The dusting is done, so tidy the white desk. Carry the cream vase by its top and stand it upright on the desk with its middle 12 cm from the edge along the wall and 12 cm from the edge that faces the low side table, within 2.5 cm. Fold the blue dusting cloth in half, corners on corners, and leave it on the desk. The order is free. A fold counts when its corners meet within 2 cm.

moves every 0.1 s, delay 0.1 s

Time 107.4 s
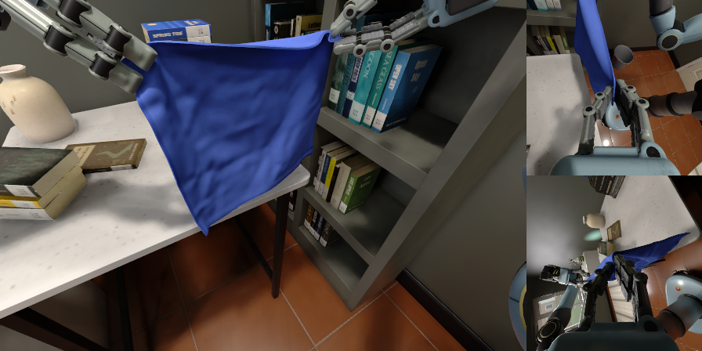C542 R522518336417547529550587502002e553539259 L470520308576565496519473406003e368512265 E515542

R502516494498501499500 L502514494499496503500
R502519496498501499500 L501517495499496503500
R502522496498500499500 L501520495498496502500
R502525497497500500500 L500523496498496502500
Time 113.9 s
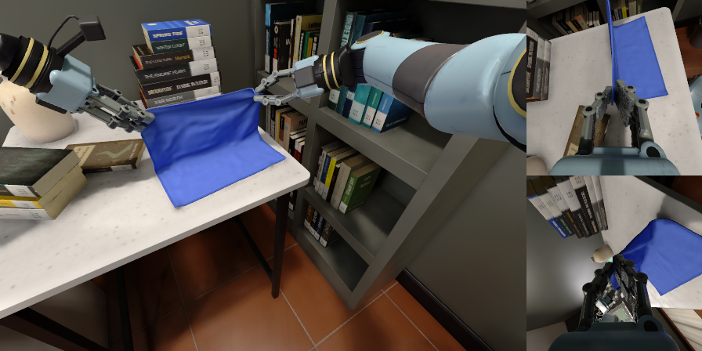C542 R496554378415541534523586454002e549512281 L443555349551573545540526412003e373524256 E515542

hold
hold
hold
L500499499
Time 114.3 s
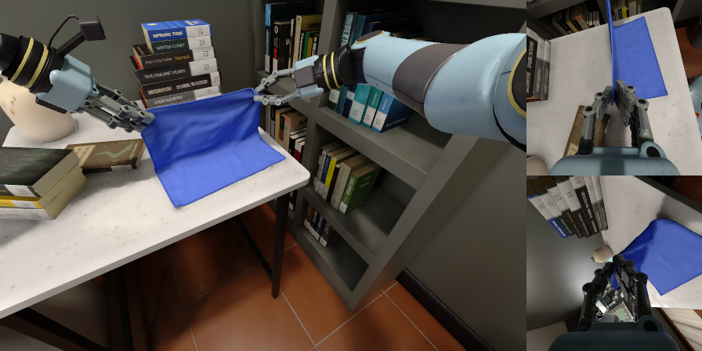C542 R496554378415541534523586454002e549512281 L443555349551573545540526412003e373523256 E515542

hold
hold
hold
L500499500
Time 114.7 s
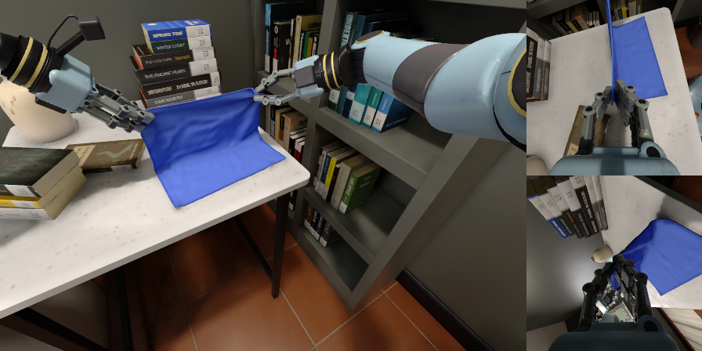C542 R496554378415541534523586454002e549512281 L443554349551573545540526412003e373523256 E515542

hold
hold
R504502496501496495500 L504502494504502502500
R507505493502493491500 L508504488507503504500
R508506491501492490500 L509506485508503505500
